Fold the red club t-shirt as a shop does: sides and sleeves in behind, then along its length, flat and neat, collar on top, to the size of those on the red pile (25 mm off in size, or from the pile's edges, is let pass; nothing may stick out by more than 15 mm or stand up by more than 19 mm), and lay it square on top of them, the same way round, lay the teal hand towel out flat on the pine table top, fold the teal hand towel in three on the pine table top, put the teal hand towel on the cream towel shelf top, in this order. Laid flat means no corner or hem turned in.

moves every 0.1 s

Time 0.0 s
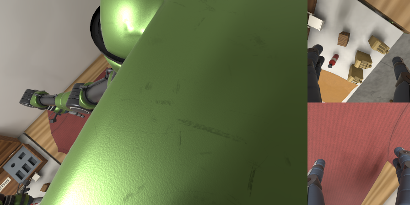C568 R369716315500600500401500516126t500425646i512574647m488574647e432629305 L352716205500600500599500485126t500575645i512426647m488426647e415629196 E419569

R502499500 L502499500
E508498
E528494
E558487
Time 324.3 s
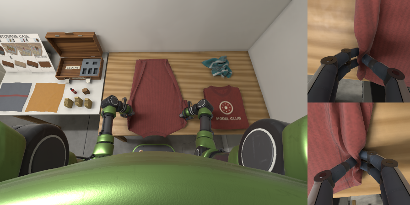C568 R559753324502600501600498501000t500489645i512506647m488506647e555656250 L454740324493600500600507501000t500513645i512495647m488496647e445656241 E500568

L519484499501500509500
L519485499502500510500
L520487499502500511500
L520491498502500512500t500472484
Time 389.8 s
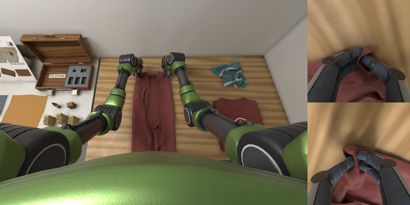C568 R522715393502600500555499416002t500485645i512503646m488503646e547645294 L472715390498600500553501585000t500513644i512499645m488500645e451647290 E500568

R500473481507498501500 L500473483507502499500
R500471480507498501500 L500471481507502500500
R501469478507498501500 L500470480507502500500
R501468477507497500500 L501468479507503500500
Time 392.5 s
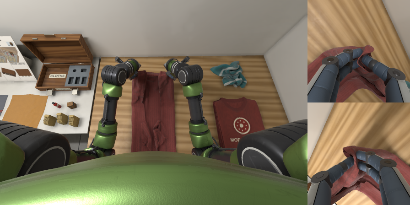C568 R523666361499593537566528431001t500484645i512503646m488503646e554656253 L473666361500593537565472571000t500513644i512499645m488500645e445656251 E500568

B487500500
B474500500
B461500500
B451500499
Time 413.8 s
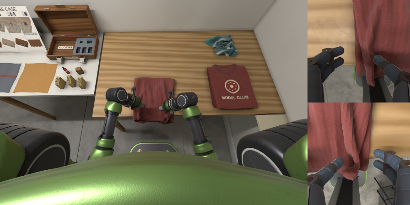C568 R523706324507598518599491506055t500463646i512536647m488536647e560654232 L470706329492598518599510492056t500537645i512465646m488464646e442655235 E500568

R490513504490516500500 L512513500492487500500
R492513503491514499500 L510514499493490501500
R495513502494510499500 L507513499495493500500
R497512500 L503512498
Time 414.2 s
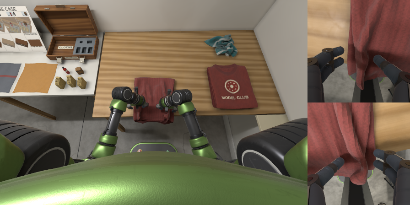C568 R521711325510599505599490489055t500463646i512536647m488536647e559655238 L474711329489599508599510504056t500537645i512465646m488464646e442656239 E500568

R499511498499502500500 L501512498
R500509497 L500510497500500500500
R501508496 L499508496
R503505496 L497504496
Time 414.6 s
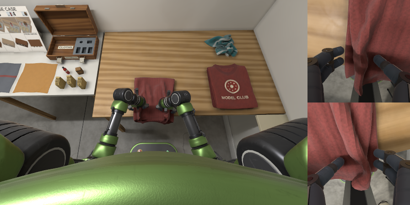C568 R520714325510599504599490488055t500463646i512536647m488536647e559655238 L474714328490599507599510505056t500537645i512465646m488464646e442656239 E500568

R505503494 L496502495
R509501492 L493501494
R512501489 L490501492
R515501487 L487500491
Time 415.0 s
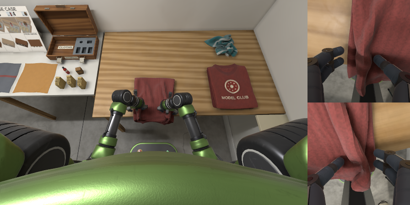C568 R523715322510599504599490488055t500463646i512536647m488536647e560655235 L472715326490599507599510505056t500537645i512465646m488464646e442655237 E500568

R517501487 L486500490
R519501486 L485500490
R519501486 L484500490
R519500486 L485500490
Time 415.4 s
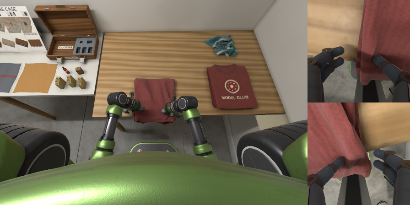C568 R529716318510599504599490488056t500463646i512536647m488536647e560654229 L467715323490599507599510505056t500537645i512465646m488464646e442655233 E500568

R517500488 L485500490
R516500489 L487500491
R513500491 L489499493
R510498494501499500500 L491498494
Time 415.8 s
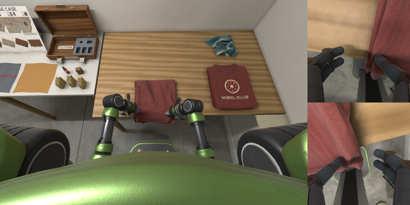C568 R535716314510599504599491488058t500460646i512536647m488536647e559653225 L462716320490599507599510505058t500539645i512465646m488464646e443654229 E500568

R508496496502498500500t500504500 L493496496502500500500t500497500
R506490498505495500500 L495491497504502500500t500495500
R505485498508493500500t500507499 L496485497507504499500t500494500
R504481499510490501500t500508499 L496480497509505499500t500493500
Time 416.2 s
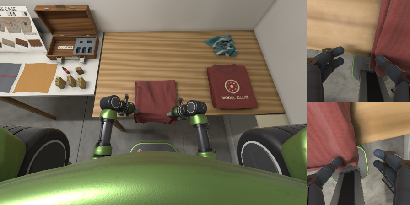C568 R537714313509599508599492491060t500458646i512536647m488536647e558652221 L461714319491599510600509504060t500541646i512465646m488464646e444653226 E500568

R504479500512488501500t500508499 L496479497510506499500t500492499
R502480502512486500500t500501500 L498480497510508500500t500499500
R501482504512485499500t500498500 L498483498511511500500t500501500
R500485505511484498500 L499485498511513501500t500502500
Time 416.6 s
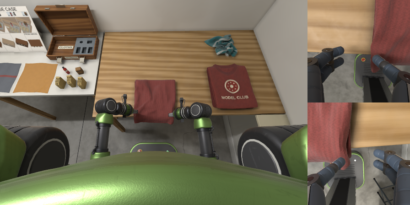C568 R538706315506597525599492507054t500465645i512536647m488536647e557650216 L459706319493597524600508495054t500535645i512465646m488464646e444651220 E500568

R500487506510484498500 L499487498511515502500
R500489506509486497500 L499489498509513503500
R500492505507489498500 L499492498507511502500
R500495503504493498500
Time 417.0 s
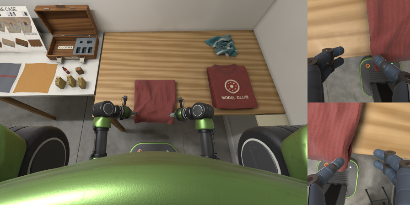C568 R538702317503593536597488523055t500464645i512536647m488536647e556649215 L459702319496593536597512480055t500536645i512465646m488464646e445650216 E500568

hold
hold
L500500500500500501500
hold
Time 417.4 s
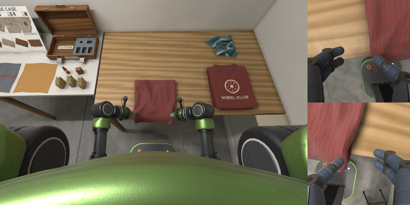C568 R538701317503593538596487526055t500464645i512536647m488536647e556649215 L459701318496593538597513478055t500536645i512465646m488464646e445650215 E500568

hold
hold
hold
B499500500
B490500501
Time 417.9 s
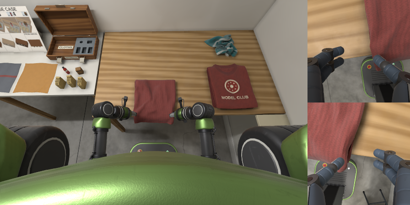C568 R538701317503593538596487526055t500464645i512536647m488536647e556649215 L459702318496593538597513478055t500536645i512465646m488464646e445650215 E500568

B475500502
B460500503
B451500504
L500497494 B449500504
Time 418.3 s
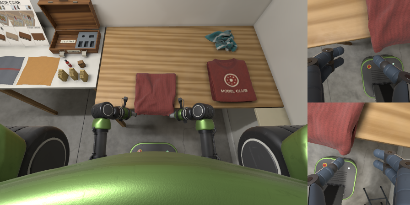C568 R538701316503593538596487526055t500464645i512536647m488536647e556649216 L459701317496593538597513478055t500536645i512465646m488464646e445649216 E500568

B455500504
B469500503
B487500501
R500503508
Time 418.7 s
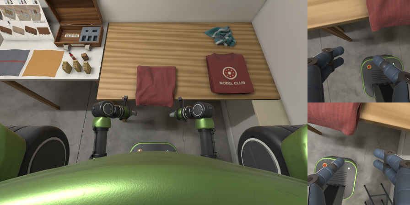C567 R538701319503592538596487526055t500464645i512536647m488536647e556649218 L459701321496592538597513478055t500536645i512465646m488464646e445650219 E500568

hold
hold
hold
hold
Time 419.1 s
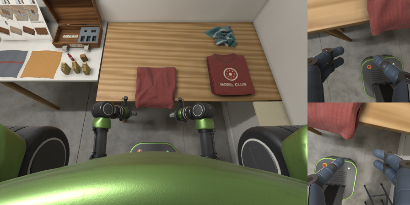C568 R538702317503593537596487526055t500464645i512536647m488536647e556649214 L459701318496593537597513478055t500536645i512465646m488464646e445650214 E500568

hold
hold
hold
hold
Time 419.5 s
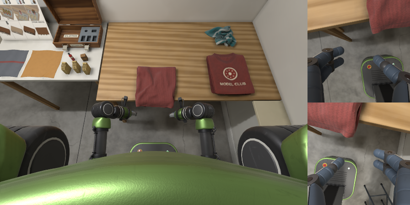C568 R538701317503593538596487526055t500464645i512536647m488536647e557649215 L459701318496593538597513478055t500536645i512465646m488464646e445650215 E500568

hold
hold
R500499498501498499500t500495500i500504500m500504500 L501499498501502501500t500505500i500496500m500496500
R499500498503496499500t500487500i500512500m500513500 L502500498503504501500t500513500i500487500m500488500
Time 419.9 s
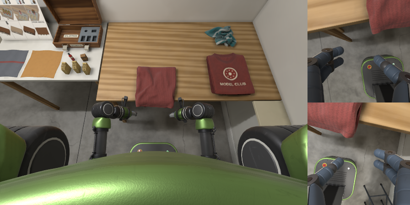C568 R538701317503592538595486527059t500461645i512538647m488537647e557649215 L459701318496592538596514477059t500539645i512463646m488462646e445650215 E500568

R499500497505493498500t500485500i500514500m500515500 L504500498505507502500t500515500i500485500m500486500
R499501497507491497500 L505501497506510503500m500489500
R499502496508489495500t500495500 L506501496507512505500t500505500
R498502496509488494500 L506502496508513506500
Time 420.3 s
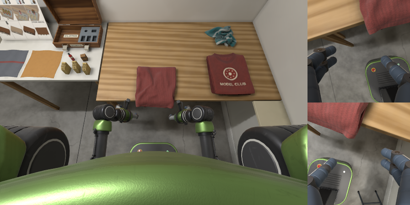C568 R537702316502589546591480536085t500448645i512550647m488550647e557648212 L461702318497589545592520467085t500552645i512450646m488450647e444649212 E500568

R498503496509487493500 L506503496509513506500
R497504497509487493500 L506504497509513506500
R497504498509487493500 L506505497509513507500
R497505497509488493500 L507505498509513507500
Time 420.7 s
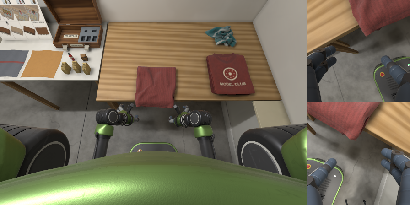C568 R536703316501583556582468547085t500448645i512550647m488551647e560646208 L463703317498583555584532455086t500552646i512449646m488449647e441647209 E500568

R497505497510488492500 L506505497510513508500
R497506498510488492500 L506506497510512508500
R497506498510489492500 L506506497510512508500
R497507498510489491500 L506506498509512509500
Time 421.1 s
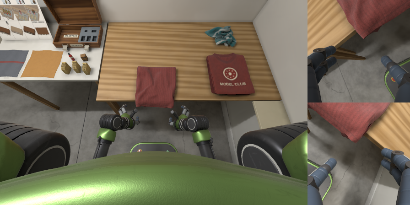C568 R535705315500575566571454553085t500448645i512550647m488551647e564644205 L465705316499576565573545448086t500552646i512449646m488449647e436645206 E500568

R496507498510489490500 L506506498509511509500
R496507498510489490500 L506507499510511510500
R496507499510490490500 L506508499510510510500
R496508499509491490500 L506508499510510511500
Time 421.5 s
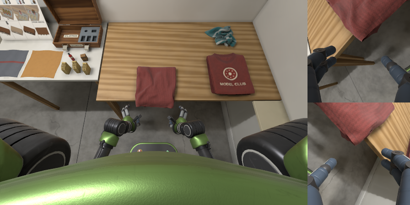C568 R534707315500567574558439555085t500448645i512550647m488551647e570642203 L467707316500568574559560445086t500552646i512449646m488449647e429643205 E500568

R496509500509491489500 L506508499510510511500
R496509500510491489500 L506509499510510512500
R496511500510491488500 L505511500510509512500
R496512501510492488500 L505512500510508512500
